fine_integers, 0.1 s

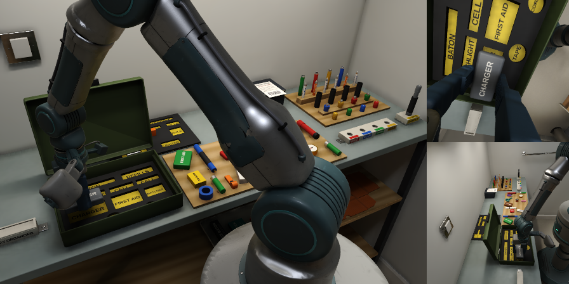R 454 296 923, -5 0 -100, -100 -3 5, 46. Base. Camera -265 309 1572, 73 -37 -57, -44 -90 2
45416,29563,92252,22253,-21654,-507,4552,0,0,0

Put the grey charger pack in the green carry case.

45422,29358,91324,22254,-21656,-493,4271,2,-8,0
